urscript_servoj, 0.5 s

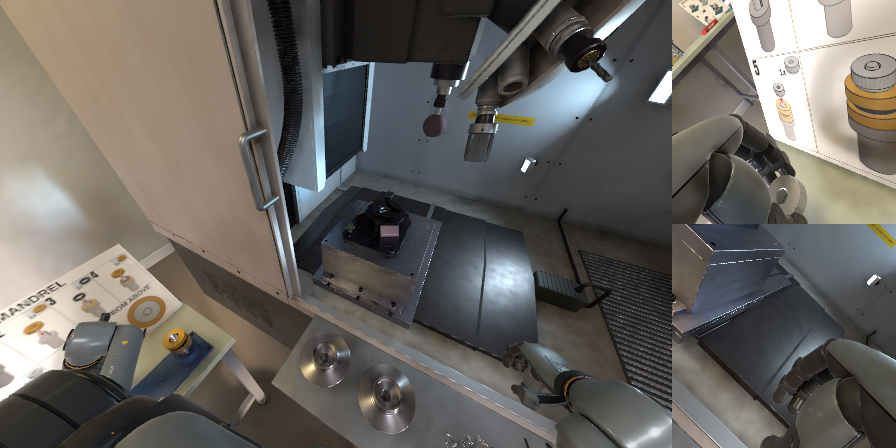R joints -23 60 -15 141 16 -63 49, 409 -276 239, 1 -1 -100, 100 0 1, 30, tips 17 23 124, 26 70 125, 6 70 124, -15 71 121. L joints -20 21 42 77 -8 -82 99, 72 716 65, 0 0 -100, 80 -60 0, 32, tips 17 -22 123, 26 -70 124, 6 -71 124, -13 -41 58. Torso joints 791. Base. Head 20 40. Camera 130 30 795, 72 26 -64, 34 -94 0
servoj([-0.4080, 1.0459, -0.2634, 2.4685, 0.2709, -1.0988, 0.8632]) # right
rq_move(175) # right
set_thumb([0.017, 0.023, 0.124]) # right
set_index([0.026, 0.070, 0.125]) # right
set_middle([0.006, 0.070, 0.124]) # right
set_ring([-0.015, 0.071, 0.121]) # right
servoj([-0.3564, 0.3603, 0.7263, 1.3444, -0.1364, -1.4277, 1.7307]) # left
rq_move(170) # left
set_thumb([0.017, -0.022, 0.123]) # left
set_index([0.026, -0.070, 0.124]) # left
set_middle([0.006, -0.071, 0.124]) # left
set_ring([-0.013, -0.041, 0.058]) # left
set_torso([0.791])
set_base([0.000, 0.000, 0.0000])
set_head([0.3510, 0.6987])

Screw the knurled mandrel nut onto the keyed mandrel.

servoj([-0.4105, 1.0460, -0.2616, 2.4686, 0.2713, -1.0964, 0.8626]) # right
set_thumb([0.017, 0.024, 0.124]) # right
set_index([0.026, 0.071, 0.125]) # right
set_middle([0.006, 0.070, 0.125]) # right
servoj([-0.4075, 0.2536, 0.6385, 1.7408, -0.1948, -1.5982, 1.6022]) # left
rq_move(210) # left
set_thumb([0.018, -0.037, 0.120]) # left
set_index([0.026, -0.063, 0.123]) # left
set_middle([0.006, -0.063, 0.122]) # left
set_ring([-0.013, -0.043, 0.056]) # left
set_base([0.000, 0.000, -0.0003])
set_head([0.3489, 0.6976])
